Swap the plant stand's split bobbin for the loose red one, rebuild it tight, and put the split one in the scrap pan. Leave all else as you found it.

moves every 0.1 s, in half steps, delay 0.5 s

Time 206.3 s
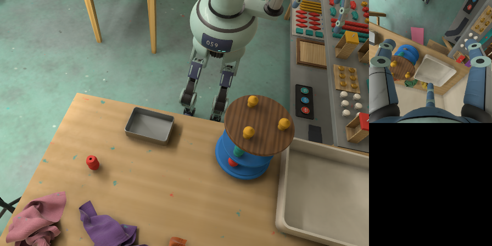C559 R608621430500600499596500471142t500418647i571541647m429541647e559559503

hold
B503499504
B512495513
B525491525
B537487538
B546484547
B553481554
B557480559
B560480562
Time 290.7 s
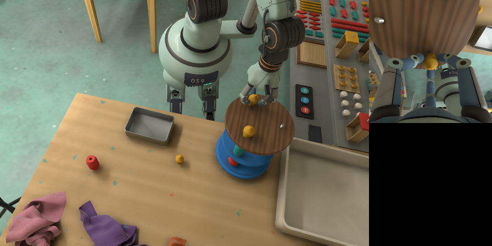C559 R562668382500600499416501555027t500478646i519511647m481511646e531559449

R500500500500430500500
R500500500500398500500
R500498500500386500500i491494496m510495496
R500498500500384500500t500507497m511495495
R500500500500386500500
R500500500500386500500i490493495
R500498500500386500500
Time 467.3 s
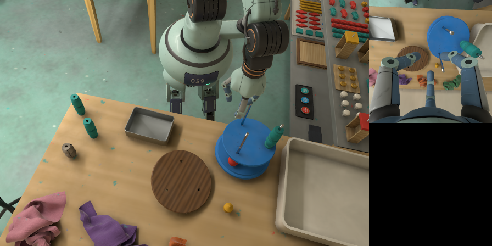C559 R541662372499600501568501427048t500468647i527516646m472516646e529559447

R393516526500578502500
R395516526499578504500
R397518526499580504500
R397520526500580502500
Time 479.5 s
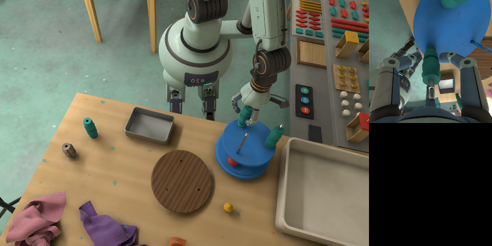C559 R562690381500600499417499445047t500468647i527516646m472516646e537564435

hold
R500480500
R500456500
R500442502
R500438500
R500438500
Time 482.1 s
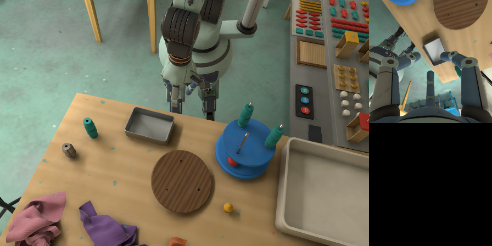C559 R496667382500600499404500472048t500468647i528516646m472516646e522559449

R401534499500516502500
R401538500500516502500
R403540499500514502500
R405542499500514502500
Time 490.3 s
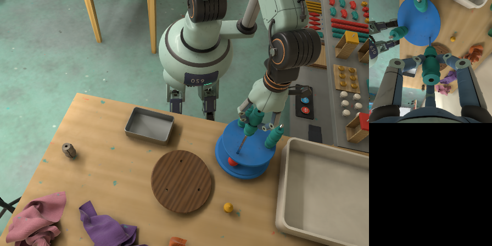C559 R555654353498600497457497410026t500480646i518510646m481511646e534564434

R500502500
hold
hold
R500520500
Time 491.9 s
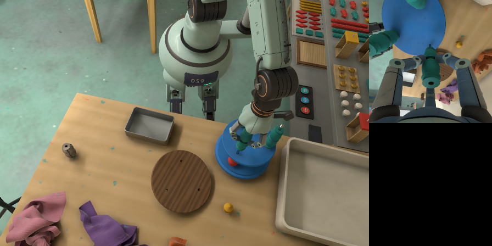C559 R555683353498600498457497410026t500480646i518509645m480511646e537570422

hold
Rm511493495
hold
R500500500
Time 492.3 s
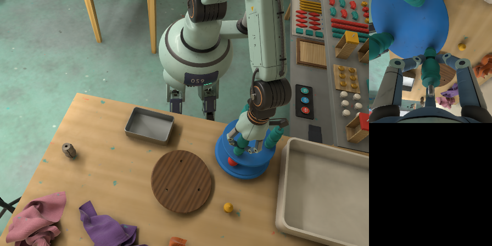C559 R555689353498600497457497410026t500480646i518509645m480511646e538572420

R500504500
R500508500
R500506500
Ri493499498m512493494
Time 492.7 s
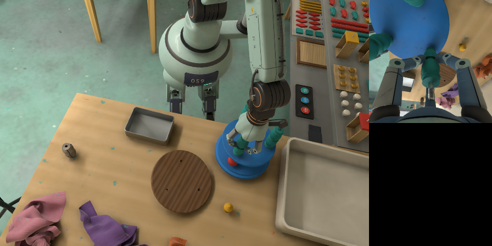C559 R555690353498600497457497410026t500480646i518510645m480511646e538573419

hold
hold
R500502500t500503499i496500499m506497498
Rt500499500i499500500m500500501
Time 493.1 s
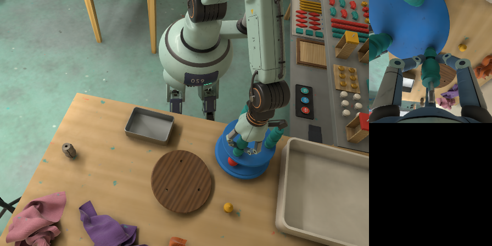C559 R555691353498600497457497410026t500480646i518510646m480511646e538573418

Rt500498500i502501500m498501500
Rt500496500i504502500m497502500
Rt500490500i508505500m492504499
Ri508505500m493504500
Rm496503500
hold
Rm501500500
R500498500
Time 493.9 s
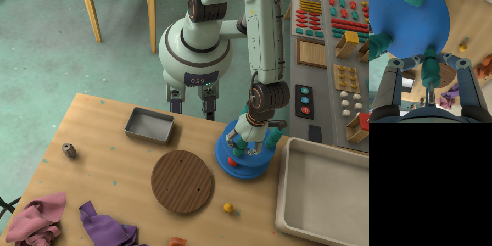C559 R555691353498600497457497410033t500476646i521511646m477513646e538573418

hold
hold
hold
R500478500
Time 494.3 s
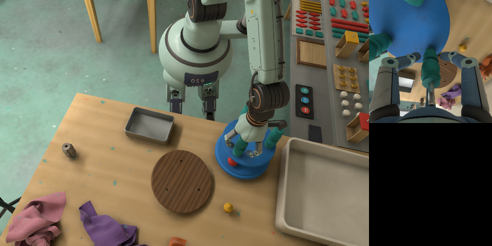C559 R555691353498600497457497410047t500469646i527516646m472516646e538573418

R500456500
R500442500
R500438500
R500432500
R498436500500502500500
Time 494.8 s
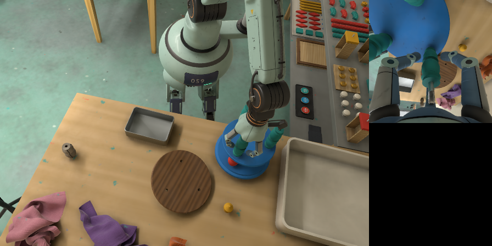C559 R555690353498600497457497410047t500469646i528516646m473516646e538572419

R490442499504506499500
R478450499511512495500
R450470497519518491500
R422492497524526487500
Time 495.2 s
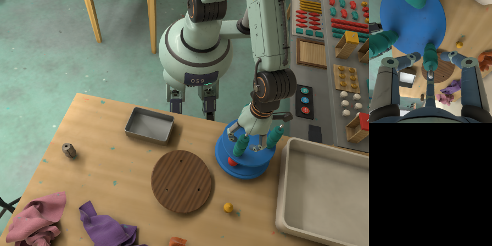C559 R555677353498600497457497410047t500469646i528516646m473516646e536568426

R404514497528534484500
R400530496531538480500
R398542496532542474500
R401546499530544470500
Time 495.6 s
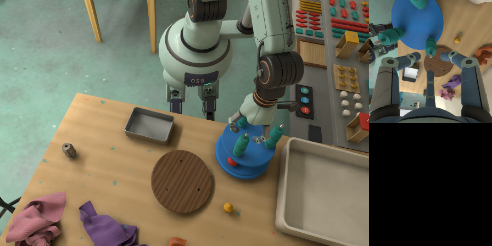C559 R551665353501600502451502413047t500469646i528516646m473515646e533567427

R401552500527548465500
R407554499523548465500
R409556502519550462500
R411558502515552462500
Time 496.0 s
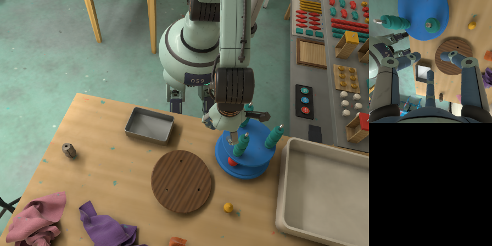C559 R533668353515597520435525428047t500469646i528516646m473515646e526571419

R415560502511550461500
R417566503507550461500
R419570503501552462500
R421574503497552463500
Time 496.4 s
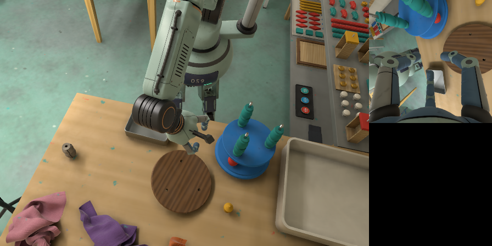C559 R513678353547584528425555462047t500469646i528516646m473515646e508583407

R427578502494550469500
R435582501494548471500
R449586501491542475500
R470584498491534481500
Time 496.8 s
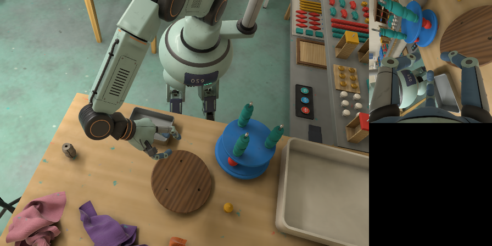C559 R493693353580559507441581499047t500469646i528516646m473515646e480604402

R497560494493522489500
R516530490498510498500
R515512494
R506504499
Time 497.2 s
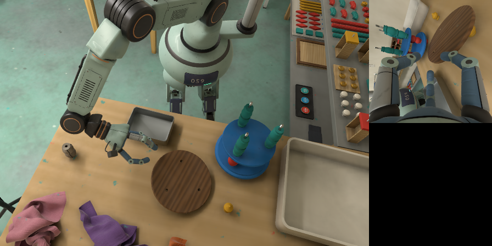C559 R477710352589537473465593513047t500469646i528516646m473515646e463623405

R502500500500500500500
R500500500
R502502498t500504500i497498500m504498500
R516506490
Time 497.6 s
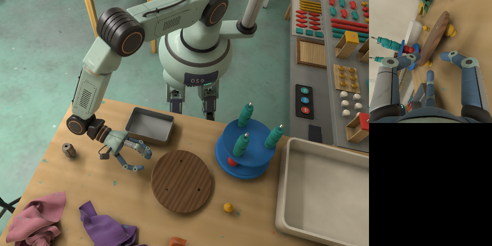C559 R477721350587530460474595514047t500469646i528516646m473515646e461630405

R529510482t500504500
R544516476i497498500m502499500
R554520473t500502499m503498499
R558520472t500501501i498499501m501499501
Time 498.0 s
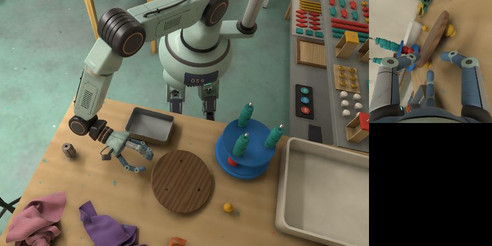C559 R477721350586530460474595514047t500469646i528516646m473515646e461630405

R560520472t500503499i497499499m504498499
R558520474500500500500t500499500i500501500m499501500
R552518477t500499500i500500501m499501500
R539512483t500499501i501500501
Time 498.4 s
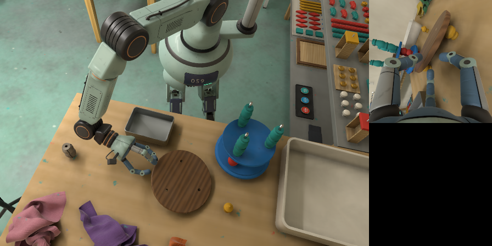C559 R485724346587530460474595514038t500473646i524514646m477513646e466632400

R526506487500500502500
hold
hold
R500500500
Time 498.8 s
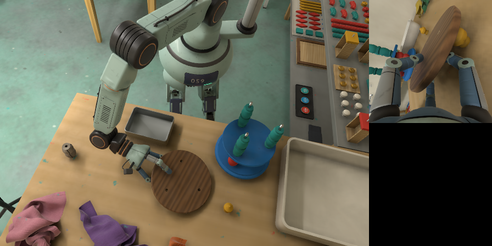C559 R497728340587530460474595514035t500474646i522513646m478512646e473634395

hold
Rt500505500i495497500m503498501
hold
Rt500505500i495497500m504498500
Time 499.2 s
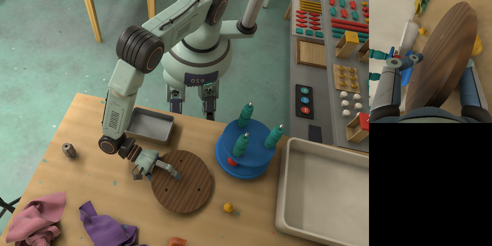C559 R502729338586530460473595514036t500474647i523513647m477513646e475634393

Rt500505500i495497500m505497500
Rt500505500i495497500m505497500
Rt500500499i495497500m505497500
Rt500499499i495497499m505497499
Ri499499499m505497499
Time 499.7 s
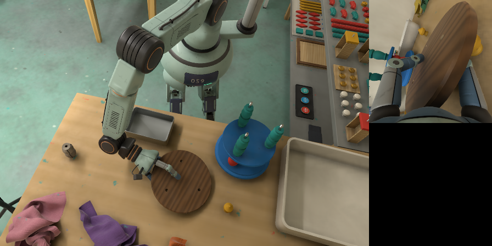C559 R502729338586530460473595514029t500478647i519511647m480512647e475634393

Rm505497500
hold
Rm505497500
Rm505496499
